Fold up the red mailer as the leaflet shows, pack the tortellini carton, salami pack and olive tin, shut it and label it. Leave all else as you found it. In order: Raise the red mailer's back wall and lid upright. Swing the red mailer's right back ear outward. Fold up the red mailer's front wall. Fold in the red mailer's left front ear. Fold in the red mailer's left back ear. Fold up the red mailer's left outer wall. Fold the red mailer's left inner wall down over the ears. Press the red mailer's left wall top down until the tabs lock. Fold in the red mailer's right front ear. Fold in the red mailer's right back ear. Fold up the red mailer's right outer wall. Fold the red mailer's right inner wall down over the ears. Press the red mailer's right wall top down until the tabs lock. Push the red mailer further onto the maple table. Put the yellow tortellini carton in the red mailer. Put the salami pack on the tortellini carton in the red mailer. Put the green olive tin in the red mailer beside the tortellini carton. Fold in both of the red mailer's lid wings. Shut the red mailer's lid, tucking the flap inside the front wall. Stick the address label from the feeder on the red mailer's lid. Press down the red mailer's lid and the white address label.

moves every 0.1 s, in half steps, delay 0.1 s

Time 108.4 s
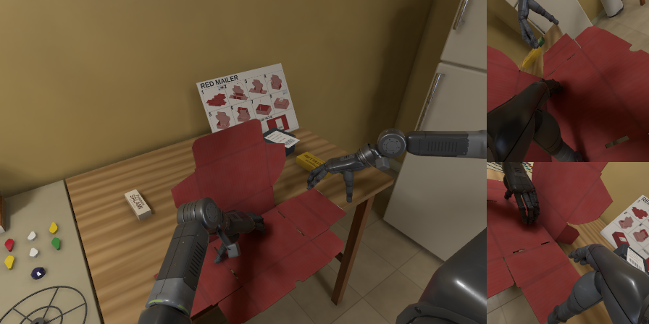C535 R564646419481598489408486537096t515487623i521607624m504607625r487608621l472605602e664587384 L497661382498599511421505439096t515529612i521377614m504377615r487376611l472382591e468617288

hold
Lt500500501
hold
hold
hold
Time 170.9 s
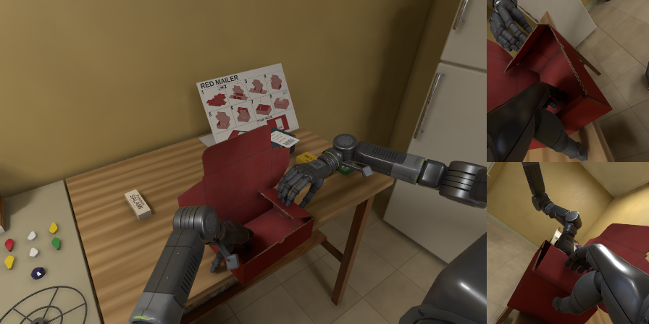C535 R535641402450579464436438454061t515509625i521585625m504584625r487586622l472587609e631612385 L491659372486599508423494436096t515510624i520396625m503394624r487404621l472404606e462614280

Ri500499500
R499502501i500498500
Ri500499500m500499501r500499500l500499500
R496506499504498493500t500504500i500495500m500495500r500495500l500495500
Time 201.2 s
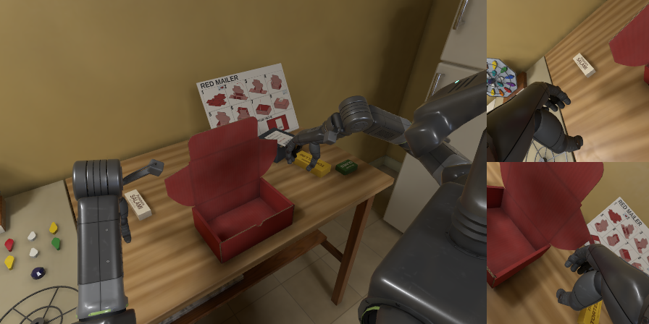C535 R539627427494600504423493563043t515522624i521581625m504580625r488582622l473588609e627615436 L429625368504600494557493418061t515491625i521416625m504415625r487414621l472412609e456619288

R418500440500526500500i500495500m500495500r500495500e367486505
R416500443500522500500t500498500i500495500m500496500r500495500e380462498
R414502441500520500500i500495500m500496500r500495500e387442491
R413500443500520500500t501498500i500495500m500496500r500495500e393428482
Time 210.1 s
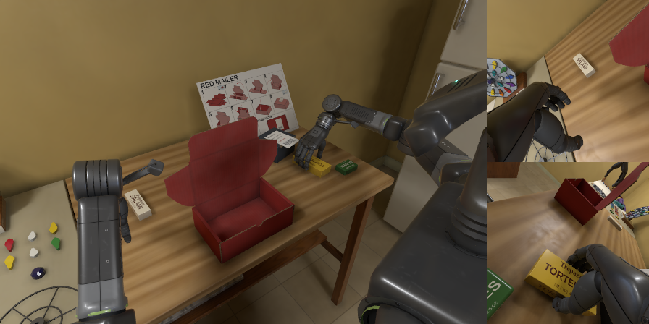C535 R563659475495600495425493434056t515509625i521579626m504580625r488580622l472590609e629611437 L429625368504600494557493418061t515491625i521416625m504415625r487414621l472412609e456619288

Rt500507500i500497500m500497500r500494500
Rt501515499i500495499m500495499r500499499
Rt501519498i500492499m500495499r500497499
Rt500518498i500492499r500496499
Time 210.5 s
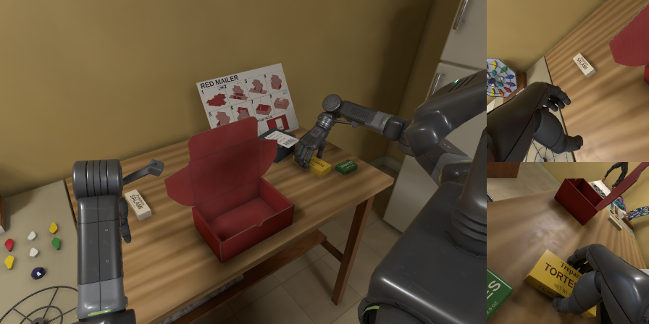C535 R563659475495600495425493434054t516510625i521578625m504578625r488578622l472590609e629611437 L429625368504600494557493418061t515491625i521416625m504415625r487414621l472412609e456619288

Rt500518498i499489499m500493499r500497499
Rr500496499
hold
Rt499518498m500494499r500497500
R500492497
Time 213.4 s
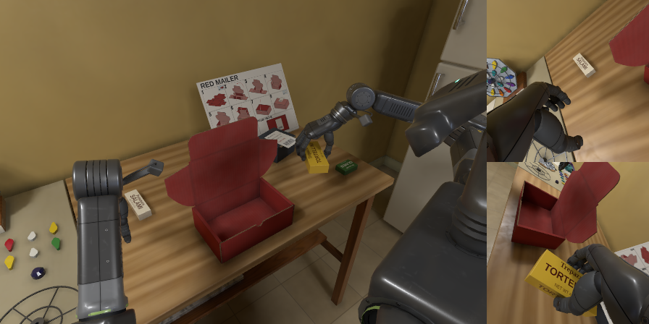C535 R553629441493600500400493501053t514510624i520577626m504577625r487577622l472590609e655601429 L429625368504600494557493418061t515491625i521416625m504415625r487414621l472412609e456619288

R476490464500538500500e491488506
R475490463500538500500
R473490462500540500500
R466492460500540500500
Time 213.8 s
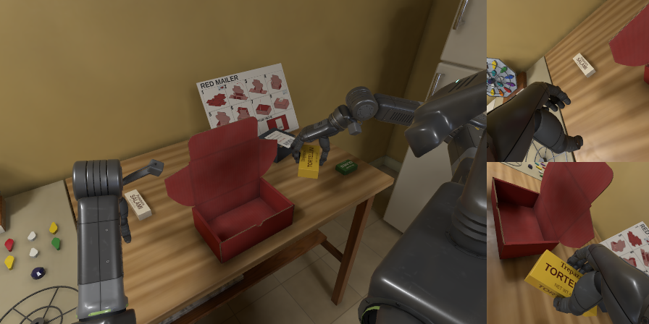C535 R547627434494600502404493529053t514510624i520577626m504577625r487577622l472590609e650598431 L429625368504600494557493418061t515491625i521416625m504415625r487414621l472412609e456619288

R458494457499540501500
R444496452499538501500
R430498446500538500500
R417498441500536500500e360480520
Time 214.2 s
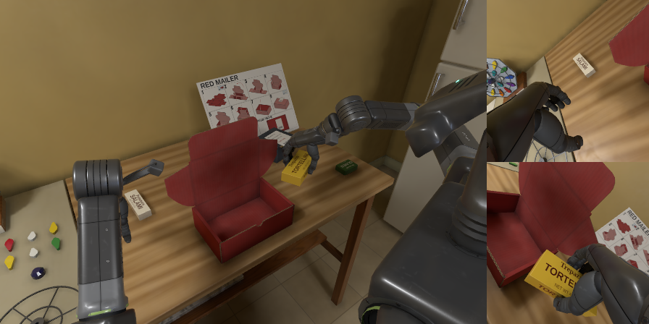C535 R535627424494600504417493555053t514510624i520577626m504577625r487577622l472590609e631597437 L429625368504600494557493418061t515491625i521416625m504415625r487414621l472412609e456619288

R411498441500536500500e350476507
R408500439500536500500e344480493
R408500439500534500500e349484478
R407500437500534500500e349484461
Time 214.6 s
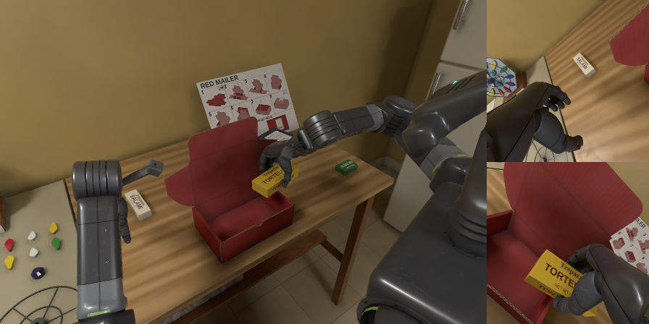C535 R516628412496600505434493575053t514510624i520577626m504577625r487577622l472590609e599592436 L429625368504600494557493418061t515491625i521416625m504415625r487414621l472412609e456619288

R416500443500532500500e370488454
R448500464501520501500
hold
R504496501
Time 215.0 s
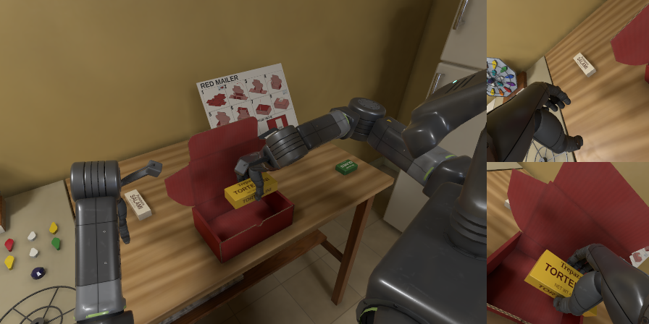C535 R503628404497600506446493584053t514510624i520577626m504577625r487577622l472590609e581591429 L429626368504600494557493418061t515491625i521416625m504415625r487414621l472412609e456619288

hold
hold
hold
R500538503
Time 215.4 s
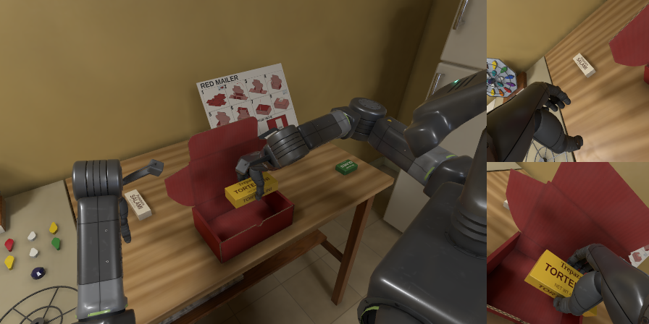C535 R503628404496600506446493584053t514510624i520577626m504577625r487577622l472590609e581591429 L429625368504600494557493418061t515491625i521416625m504415625r487414621l472412609e456619288

R499576507
R500588508
R500576508499498501500e506538503
R500564506
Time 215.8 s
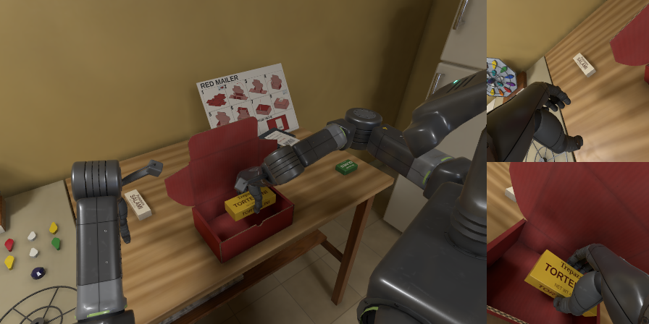C535 R503643405496600506446493584053t514510624i520577626m504577625r487577622l472590609e581598430 L429625368504600494557493418061t515491625i521416625m504415625r487414621l472412609e456619288

R500546503
R503536500
R503528500
R503524500
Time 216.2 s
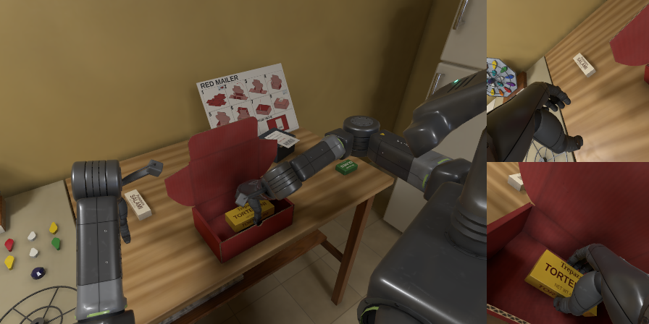C535 R502654406496600505445493583053t514510624i520577626m504577625r487577622l472590609e582605430 L429625368504600494557493418061t515491625i521416625m504415625r487414621l472412609e456619288

R503522500
R503514500
hold
Rt501518498i501491498
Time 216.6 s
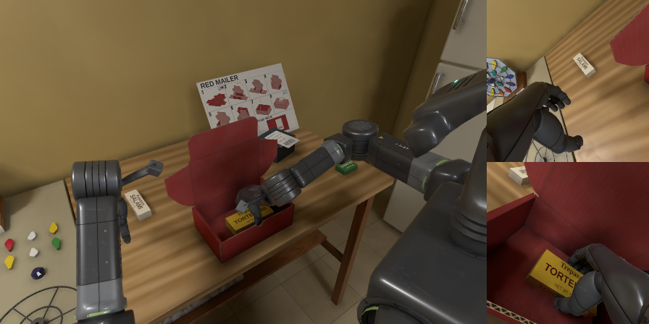C535 R502658406496600505445493583053t514510624i520577626m504577625r487577622l472590609e582607430 L429625368504600494557493418061t515491625i521416625m504415625r487414621l472412609e456619288

hold
hold
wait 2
R504496501
hold
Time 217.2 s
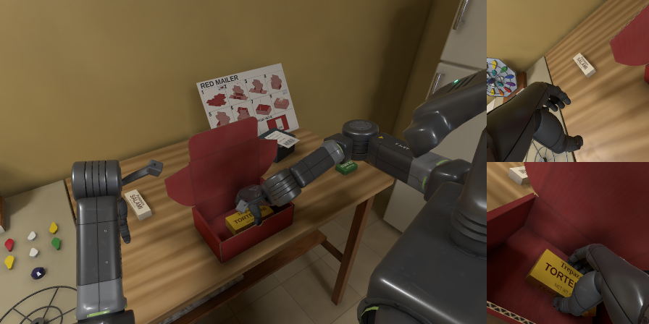C535 R502658406496600505445493583053t515510624i521577625m504577625r487577622l472590609e582607430 L429625368504600494557493418061t515491625i521416625m504415625r487414621l472412609e456619288

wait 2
R503498500t500509499i500495499m500497499r500499500
Rt500499500i500499500m500499500r500499500
Ri500501500m500501500r500501500l500501500
Rt500499500i500502500m500502500r500502500l500502499
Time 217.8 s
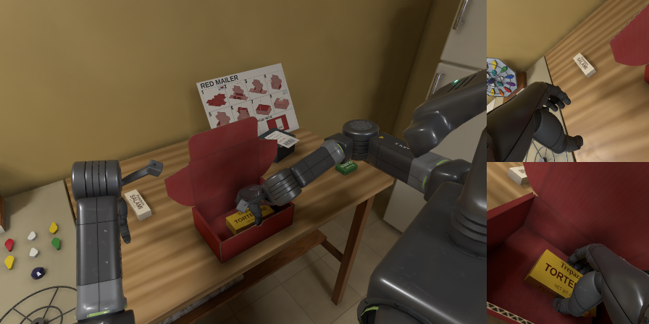C535 R503658407496600505445493583055t515507624i521577625m504577625r487577622l472590609e582607430 L429625368504600494557493418061t515491625i521416625m504415625r487414621l472412609e456619288

Rt500499500i500503500m500503500r500503500l500503499
Rt500498500i500503500m500503500r500504500l500504499
Rt500493500i500510500m500511500r500511500l500507497
Rt500494500i500511500m500511500r500512500l500507497
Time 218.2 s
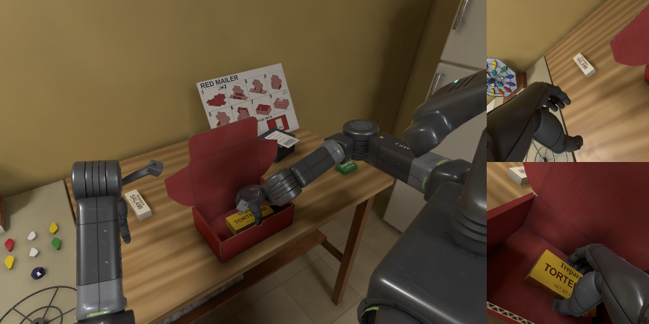C535 R503658406496600506445493583064t515504624i522583625m504583626r487583622l473593608e583607430 L429625368504600494557493418061t515491625i521416625m504415625r487414621l472412609e456619288

Rt500497500l499505498
Rt500501500l499502499
R501482499l500499501 L516498499501496501500
R503454497l500498501e496472501 L538500499503488503500
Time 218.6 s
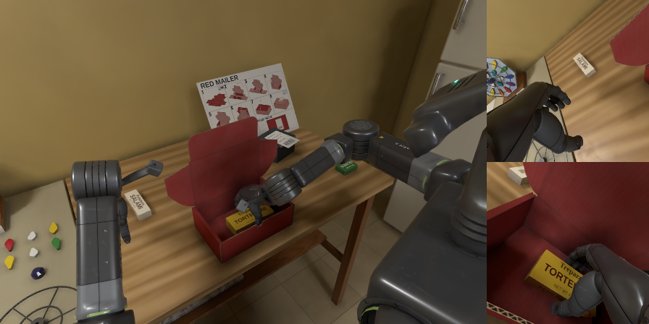C535 R503657407496600505445493583074t515502624i522591625m504591625r487592622l472597606e582607430 L430626368504600495558493419061t515491625i521416625m504415625r487414621l472412609e456619287

R507426496l500497501e499456501 L555502496503482503500
R513406496e503450503 L558502496501480504500
R530408507499496499500e524452510 L559500498501480504500
R558430527497492497500l500499501 L561504499503480503500
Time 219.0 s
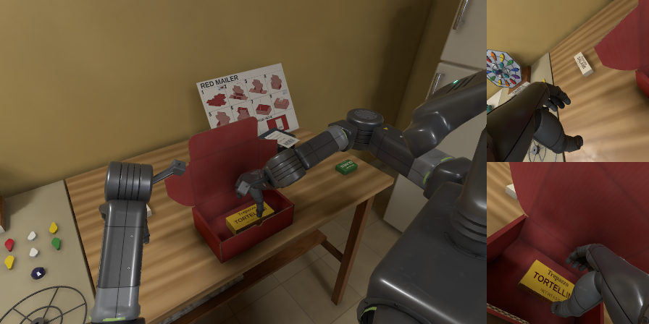C535 R504641406496600506445493583074t515502624i522591625m504591625r487592622l472594607e583599431 L440626367502600497567496426061t515491625i521416625m504415625r487414621l472412609e457622286

R577452547496490496500l501498501 L559500498503482503500e500496500
R587470554496486496500l501499501 L561502499503482503500e496484496
R590480557496486496500l500501500 L559502498503480503500e494478500
R592484556496486496500l500501500 L558504496503480503500e496480510
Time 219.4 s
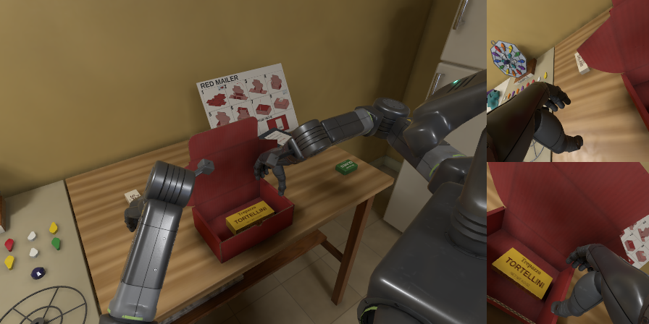C535 R523632417499600502437497577074t515502624i522591625m504591625r487592622l473592608e607594438 L454628367499600500579500438061t515491625i521416625m504415625r487414621l472412609e456620287

R589484556496486496500 L558500496503482503500e497480517
R590484557494486494500 L559502498503482503500e497480523
R590484557494486494500 L559502498501480504500e497474528
R589484556496486496500 L557502498501480504500e496456527
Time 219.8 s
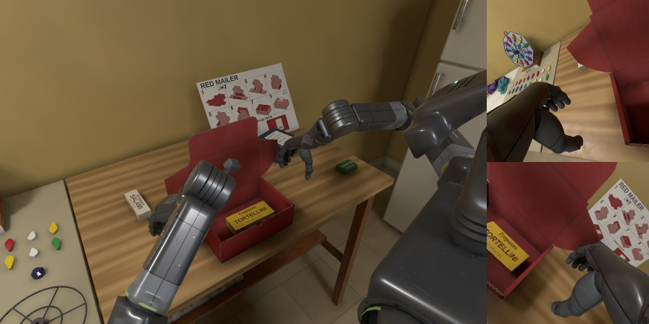C535 R542629429502600498429503570074t515502624i522591625m504591625r487592622l473592608e633595437 L466629366496600501587504450061t515491625i521416625m504415625r487414621l472412609e456616291

R587482557496486496500 L557502498503482503500e494432523
R587484557496486496500 L558504496503482503500e497418525
R568486540497488497500 L544502496501484501500e500434523
R534492520 L521498496e501466513
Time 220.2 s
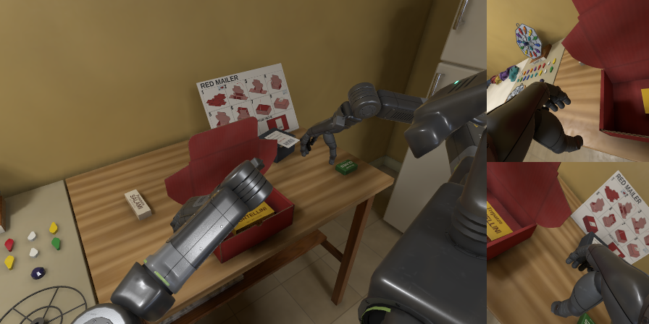C535 R560626441504600496422506563074t515502624i522591625m504591625r487592622l473592608e653596430 L478629366493600502592507462061t515491625i521416625m504415625r487414621l472412609e455601296

Le499490499
hold
hold
hold
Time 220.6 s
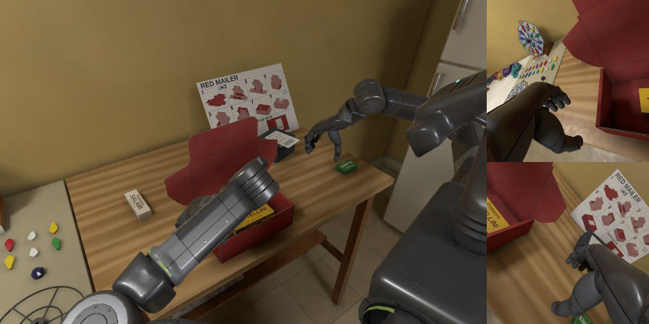C535 R561626441505600496422507562074t515502624i522591625m504591625r487592622l473592608e654596429 L478629366494600502593507463061t515491625i521416625m504415625r487414621l472412609e455600296

L501498499
R501498496
R500498494
hold
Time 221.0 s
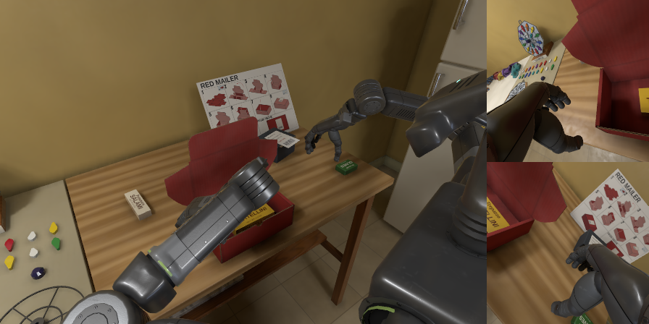C535 R561626441505600496422507562074t515502624i522591625m504591625r487592622l473592608e654596429 L478629366494600502593507463061t515491625i521416625m504415625r487414621l472412609e455600296

hold
hold
B500502497
B499509489
B499518477
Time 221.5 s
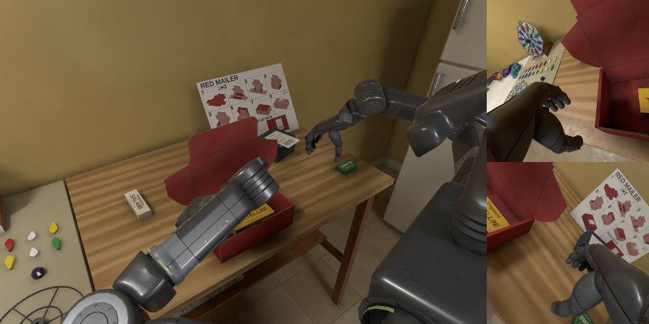C535 R562626441505600495423507563074t515502624i522591625m504591625r487592622l473592608e655596427 L478629367493600502592507462061t515491625i521416625m504415625r487414621l472412609e454600297

B498528464
B498538453
B498545444
B498551436
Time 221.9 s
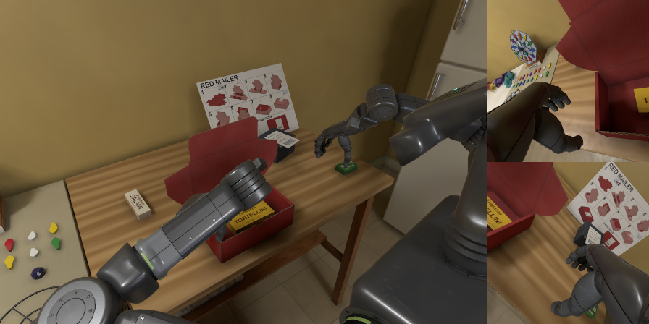C535 R568626431504600495432506573074t515502624i522591625m504591625r487592622l473592608e658596407 L475629369494600503586507450061t515491625i521416625m504415625r487414621l472412609e442600303

R500500500499500499500 B498557429
B498560426
B499561423
B499561423
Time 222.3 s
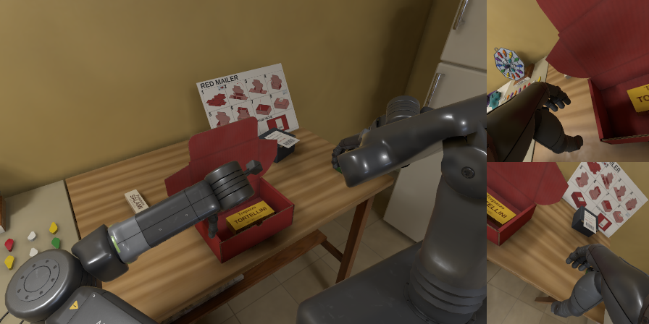C535 R577626414503600494450507586074t515502624i522591625m504591625r487592622l473592608e659596370 L472629374495600504573507432061t515491625i521416625m504415625r487414621l472412609e425600318

R499498501 B499558426
B498555431
B498550437
B498545444
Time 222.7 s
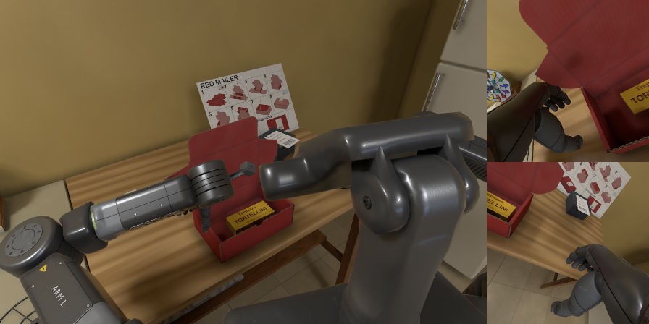C535 R581626397502600493469507595074t515502624i522591625m504591625r487592622l473592608e652596336 L470629380496600505557507418061t515491625i521416625m504415625r487414621l472412609e413600335

B499536454
B499528465
B499519476
B499509488
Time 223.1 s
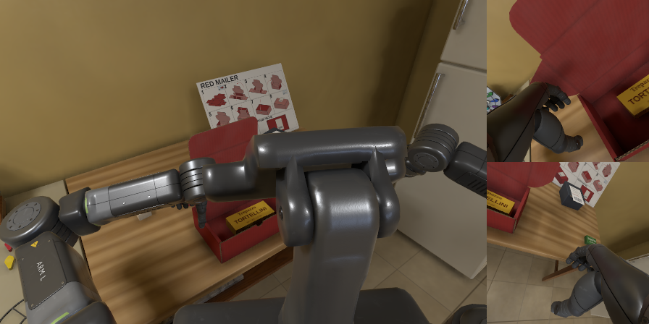C535 R581626388501600493480507598074t515502624i522591625m504591625r487592622l473592608e645596319 L469630384497600506547507412061t515491625i521416625m504415625r487414621l472412609e407600345

hold
hold
hold
hold
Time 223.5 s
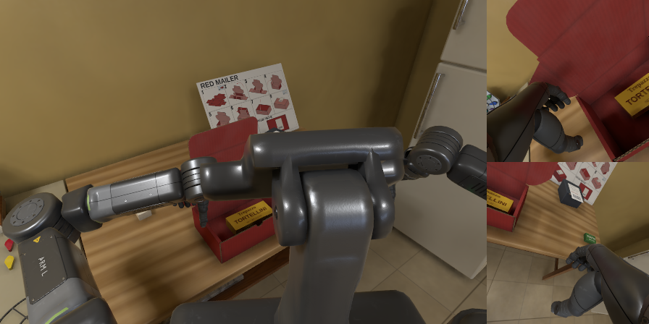C535 R582626387501600493481507598074t515502624i522591625m504591625r487592622l473592608e645596319 L470629384496600506547507412061t515491625i521416625m504415625r487414621l472412609e407600345

hold
L463502480500516500500i500499500e449494457
L430508463500532500500e407498409
L411510450501538499500e392506373
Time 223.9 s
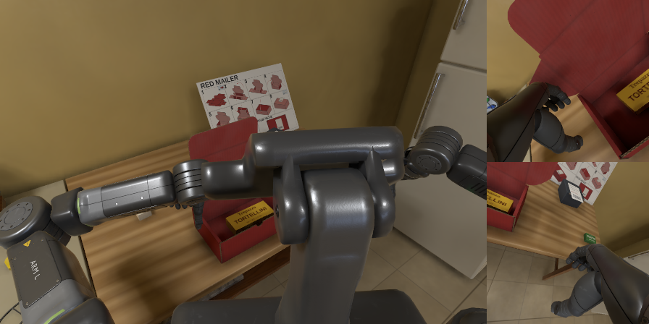C535 R582626388501600493481507598074t515502624i522591625m504591625r487592622l473592608e645596319 L463630381497600506536507407061t515491625i521415625m504415625r487414621l472412609e397599336

L417510447501538499500e405508361
L421508443500538500500
L428508447500538500500
L432504488500538500500
